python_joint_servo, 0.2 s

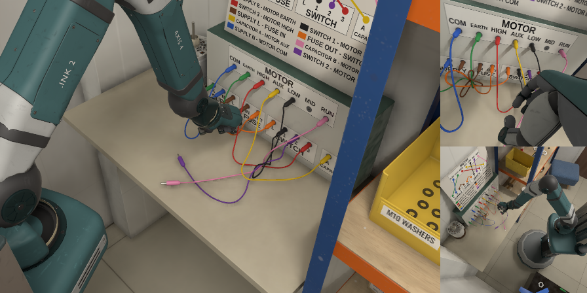R joints 23 38 125 -20 41, 541 -164 962, 26 32 -91, 58 -81 -12, 8, tips 18 30 107, 18 64 108, 7 43 74. Torso joints 759. Base. Camera -258 -393 1717, 69 19 -70, 27 -96 1
arm.servo_j([0.394, 0.665, 2.177, -0.345, 0.712])
arm.gripper.move(0.008)
arm.move_thumb(0.018, 0.030, 0.107)
arm.move_index(0.018, 0.064, 0.108)
arm.move_middle(0.007, 0.043, 0.074)
torso.move(0.759)
base.move(0.000, 0.000, 0.000)

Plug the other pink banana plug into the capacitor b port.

arm.servo_j([0.348, 0.686, 2.215, -0.427, 0.287])
arm.gripper.move(0.009)
arm.move_thumb(0.018, 0.030, 0.106)
arm.move_index(0.017, 0.064, 0.108)
